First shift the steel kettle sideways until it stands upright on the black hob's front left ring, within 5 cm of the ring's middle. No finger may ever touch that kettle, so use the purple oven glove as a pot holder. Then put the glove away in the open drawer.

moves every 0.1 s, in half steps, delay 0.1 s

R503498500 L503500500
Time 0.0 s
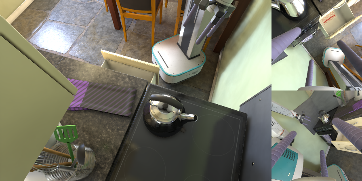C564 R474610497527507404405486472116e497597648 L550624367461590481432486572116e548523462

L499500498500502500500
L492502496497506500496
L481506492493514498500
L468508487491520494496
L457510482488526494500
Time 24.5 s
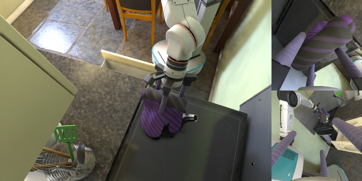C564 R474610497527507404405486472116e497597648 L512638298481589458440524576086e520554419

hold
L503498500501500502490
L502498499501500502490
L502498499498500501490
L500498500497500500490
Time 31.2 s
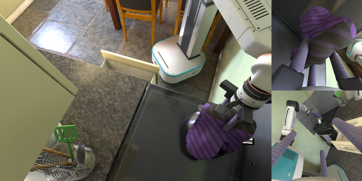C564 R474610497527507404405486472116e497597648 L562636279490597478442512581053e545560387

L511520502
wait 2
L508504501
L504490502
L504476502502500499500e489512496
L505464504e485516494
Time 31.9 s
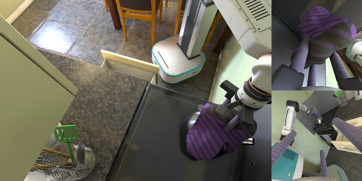C564 R475610496527507404405486472116e497597648 L563635279490597480442511580053e544561387

L504458505500500497500e494508495
L506460508502500496500e501504494
R503498508 L509470508504500492500e502510489
L512480506506500491500e501518484
L512490503506500491500e500524483
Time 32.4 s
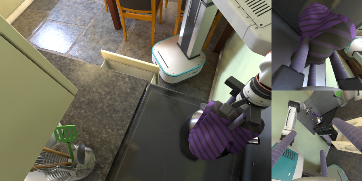C564 R475610497527507404405486472116e497597648 L564629280495599484442511581052e544564385

L514498505506500491500e498526481
L512502506506500491500e498528481
R502498509 L510506507506500491500e498528481
L509510508505500494500e495530484
L506512505502500496500
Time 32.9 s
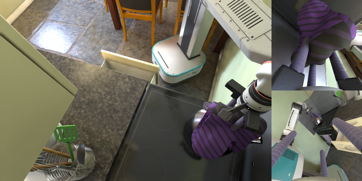C564 R475610496527507404405486472116e497597648 L567631280503600491443509582052e543570382

L504512505
L501512504e491524492
L500508503e490530493
L500510503500500500500
L500514500
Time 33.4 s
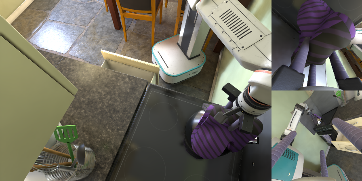C564 R474610497527507404405486472116e497598648 L567636280506600492444510582052e541577380

L502516499
L504516499
L503510498
hold
L503506500
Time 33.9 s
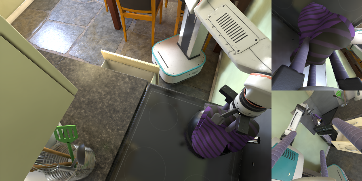C564 R475609497527507404405486472116e497597648 L566638280506600493444509582052e541578380

hold
hold
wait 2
L501494502498500501500
hold
L501494502
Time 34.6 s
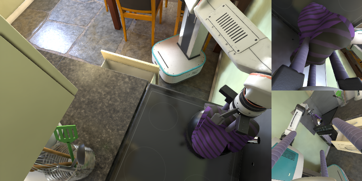C564 R475610496527507404405486472116e497597648 L566637279506600493444509582052e541578380

hold
hold
L501490504
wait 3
L501490504
hold
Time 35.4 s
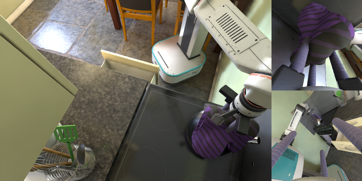C564 R475610496527507404405486472116e497598648 L566637280506600493444509582052e540578380

L501490504
hold
L501496504500500500516
hold
hold
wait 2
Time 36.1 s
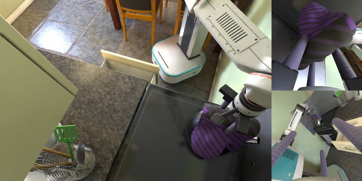C564 R475609497527507404405486472116e497597648 L566637280506600493444509582068e541578380

hold
hold
L503504500497500502500
L503506498494500505500
L500494500489500508500
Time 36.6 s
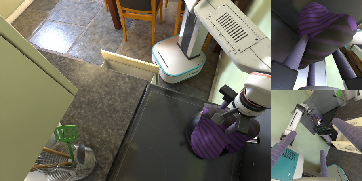C564 R475610497527507404405486472116e497597648 L566638279504599491443510582068e540578381

L498480501484500515500
L498472504479500518500
L498468504476500518500
L498468504478500517500
L498474504481500514500
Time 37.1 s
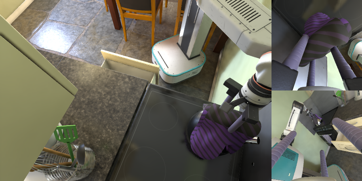C564 R475610497527507404405486472116e497597648 L565632279489595472441517579069e535568388

L500482503486500511500
L501488502492500506500
L500494500497500502500
hold
hold
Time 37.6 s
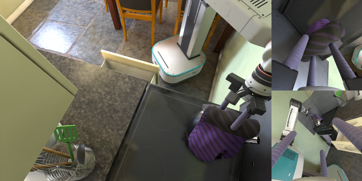C564 R475610497527507404405486472116e497597648 L565630279484592465441520578068e534565391

L502498503500500500490
L502498503500500500490
L501496502500500500490
L501496502500500500490
L501498502498500501490
L500498500498500501490
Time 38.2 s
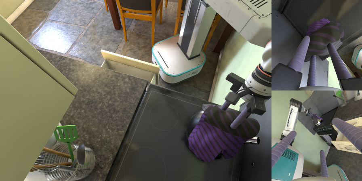C564 R475610497527507404405486472116e497597648 L565629280484592465441520578050e534565391

L500498500500500500490
L501498502500500500490
L500502500500500500490
L502504499500500500490
L502506499501500502490
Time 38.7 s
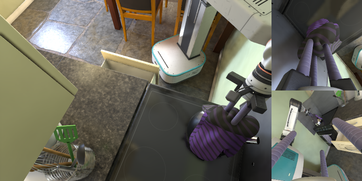C564 R475609497527507404405486472116e497597648 L565629280484592464441520578034e534565391

L500508497501500502490
L500510497502500499490
L500510497502500499490
L500510497500500500490
L500512497501500502490
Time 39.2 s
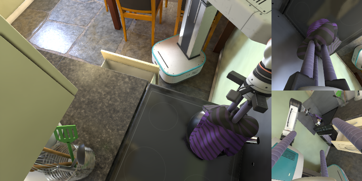C564 R475610497527507404405486472116e497597648 L565628280484592464440520578022e534565392

L500512497503500500490
L499512496503500500490
hold
L500510497
L500498497
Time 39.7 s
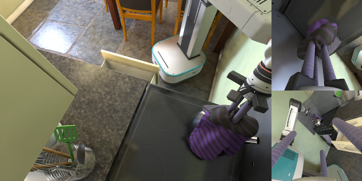C564 R475610497527507404405486472116e497597648 L565628280484592464440520578021e535565391

L500484500
L501466502500502500490
L500450507500502500491
R504498505 L495442514500502500491
L486440518501506502491
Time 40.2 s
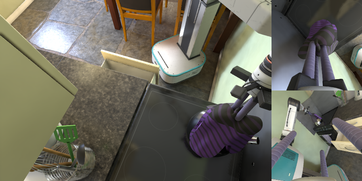C564 R475610497527507404405486472116e497597648 L564618281483592465441519579017e536560393

L471430524502510503500
L459422533504514505500
L448418541506518505500e506466528
L441420549506520505500
L435436556508524507500
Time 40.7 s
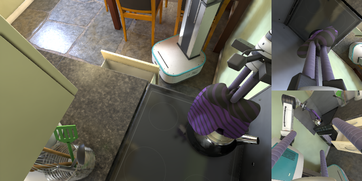C564 R475610497527507404405486472116e497597648 L553600289476592470451515586016e537552399

L429454568508526507500
L424476576508526507500
L425496580509526508500
L428514584509524508500e475488551
L432526583509524506500e470494550
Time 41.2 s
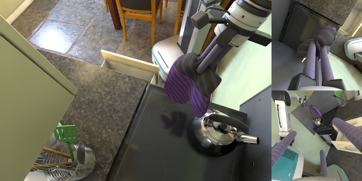C564 R474610497527507404405486472116e497597648 L533593308464592482471507596015e535543413

L432530583509524506500e474494549
L432532583508524507500e479494548
L432532583508524507500e480496547
L434530582509524506500e483498545
L434530582509524506500e484500542
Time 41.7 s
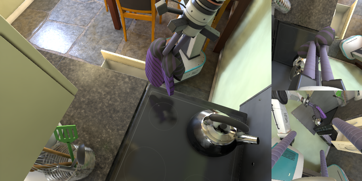C564 R474610497527507404405486472116e497597648 L511602332457590498495499600015e527541430

L434530582508524507500e485500541
L434530582508524507500e485502541
L435530581508524507500e486504535
L440528577508524507500e487504532
L446524568506520505500e487506527
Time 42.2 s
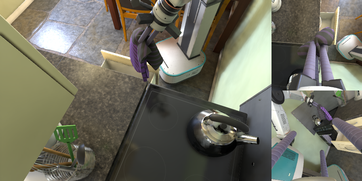C564 R474610497527507404405486472116e497597648 L492611354453587514518494598014e523541442

L461516549505514504500e492506519
L480510530502510503500
L494502512502506503500
L501498502
hold
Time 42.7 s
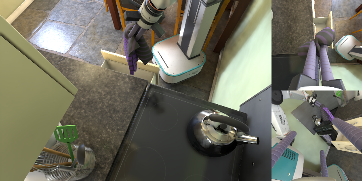C564 R474610497527507404405486472116e497597648 L485613362452586520525492596014e522541445

hold
hold
hold
hold
hold
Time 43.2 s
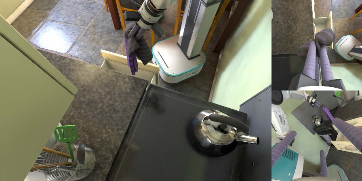C564 R474610497527507404405486472116e497597648 L485613362452586520525491596014e522541445

hold
hold
hold
hold
hold
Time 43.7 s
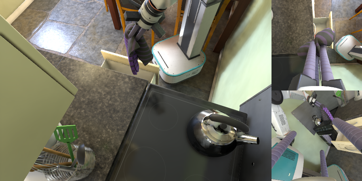C564 R474610497527507404405486472116e497597648 L485613362452586520525491596014e522541445

hold
hold
hold
hold
hold
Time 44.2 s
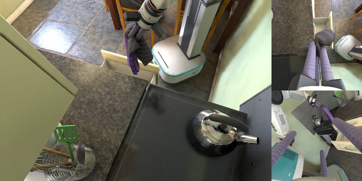C564 R474610497527507404405486472116e497597648 L485613362452586520525491596014e522541445

hold
hold
hold
hold
hold
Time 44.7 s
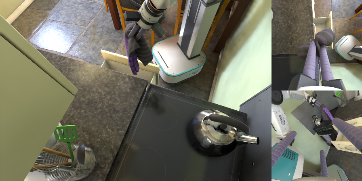C564 R474610497527507404405486472116e497597648 L485613362452586520525491596014e522541445

hold
hold
hold
hold
hold
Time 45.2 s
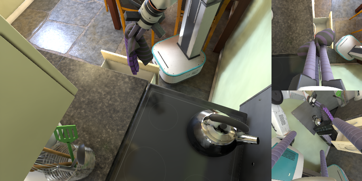C564 R474610497527507404405486472116e497597648 L485613362452586520525491596014e522541445

hold
hold
hold
hold
hold
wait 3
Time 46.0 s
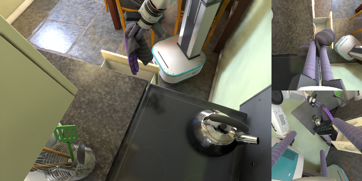C564 R474610497527507404405486472116e497597648 L485613362452586520525491596014e522541445

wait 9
L499510506498502501500
L496524511
L490544520496504501500e492506513
L485564531493506500500e502496516
L483578538491508502500e511488514
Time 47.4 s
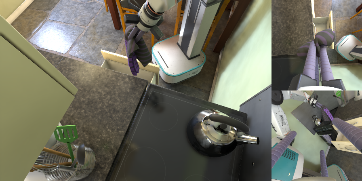C564 R474610497527507404405486472116e497597648 L484619364452586519527493596014e521542447

L481584539491508502500e515486506
L480588540491508502500e518484497
L479588538490508500500e519484486
L479586538490506500500e520484477
L480586540491506502500e506496478
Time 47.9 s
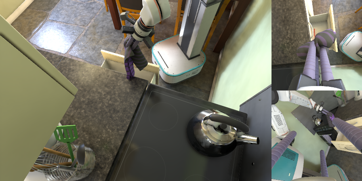C564 R474610497527507404405486472116e497597648 L477643375453587516534501594014e525538448

L480586540490508503500e495508476
L479588538490508503500e489514471
L479588536491506502500e477526475
L480590530493506500500
L479592526493506500500
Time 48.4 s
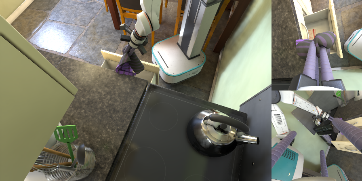C564 R474610497527507404405486472116e497597648 L469671387453588511540510591014e522542439

L478590521494506502500
L478588514494504502500
L480588507
L481588502497502502500
L479586496497502502500
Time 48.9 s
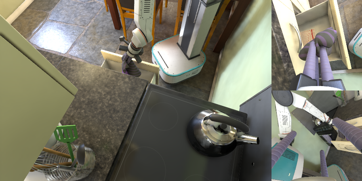C564 R474610497527507404405486472116e497597648 L463694391454588509544513589014e513555433

L480586490e456586491
L479586488e458588497
L480586490
L483584490
L488576494
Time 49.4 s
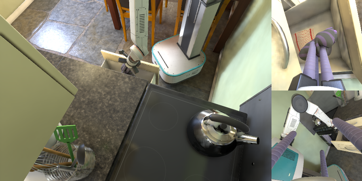C564 R474610497527507404405486472116e497597648 L457719389454588509544514589014e503577428

L489566496
L490562497
L492564499
L493564500
L493564500
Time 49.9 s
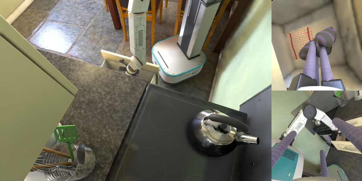C564 R474610497527507404405486472116e497597648 L454740388453588509544514589014e500596424

L493564500
L493564500
L493564500
L496560501
L497546500e508552491
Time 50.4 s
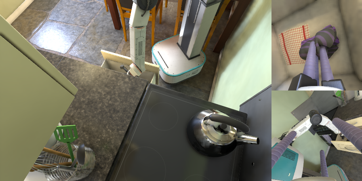C564 R474610497527507404405486472116e497597648 L451760389453588509544514589014e500617422

L497530500e508534491
L500514500
hold
hold
hold
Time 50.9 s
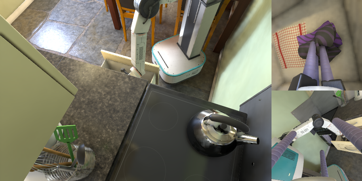C564 R474610497527507404405486472116e497597648 L451766389453588509544515589014e501622421

hold
hold
L500498500
hold
hold
L502498499
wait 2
L502498499500500500540
L503498500500500500540
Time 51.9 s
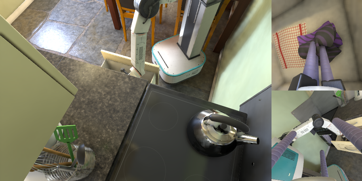C564 R474610497527507404405486472116e497597648 L450766389453588509544515589014e501622421

L503498500500500500540
L500498500500500500540
L500498500500500500529
L503498500
hold
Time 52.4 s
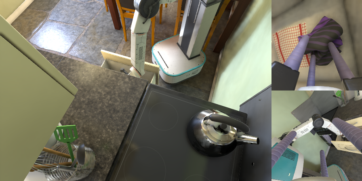C564 R474610497527507404405486472116e497597648 L450766389453588509544515589066e501622421

hold
hold
hold
L503492500
L504482499
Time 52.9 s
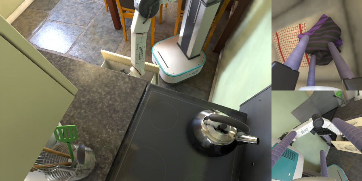C564 R474610497527507404405486472116e497597648 L450766389453588509544515589066e501621421

L506462498
L510440500
L512422499
L513414498
L513412498
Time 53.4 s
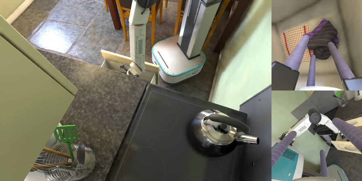C564 R474610497527507404405486472116e497597648 L452751388453588508544515589066e499609423

L516412501e504420509
L517410502e509420508
L518410507e512418513
L522410509
L525408514
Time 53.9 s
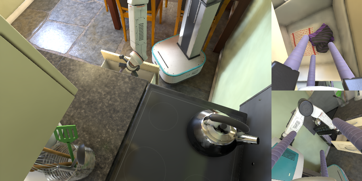C564 R474610497527507404405486472116e497597648 L457724390453588508544515589066e502581428

L526406518
L528408521
L531410525
L531408525
L530412523
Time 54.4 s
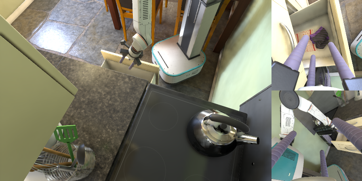C564 R474610497527507404405486472116e497597648 L463701395453588508543515589066e508562436

L527422523e550428513
L523440518e551440495
L516458511e533462498
L508478504
hold
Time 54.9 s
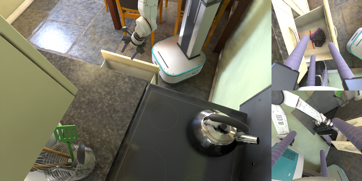C564 R475609497527507404405486472116e497597648 L469684400453588508544515589066e520544441

L503498500
L503498500
hold
hold
hold
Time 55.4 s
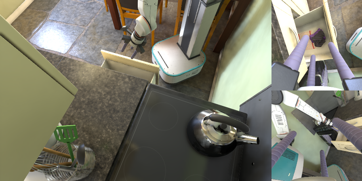C564 R474610497527507404405486472116e497597648 L469684400453588509544515589066e520543441

hold
hold
hold
hold
hold
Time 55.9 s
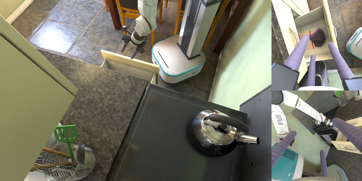C564 R474610497527507404405486472116e497597648 L469684400453588509544515589066e520544441

hold
hold
hold
hold
hold
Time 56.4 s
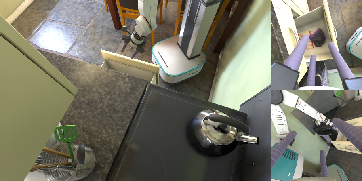C564 R474610497527507404405486472116e497597648 L469684400453588509544515589066e520544441

done
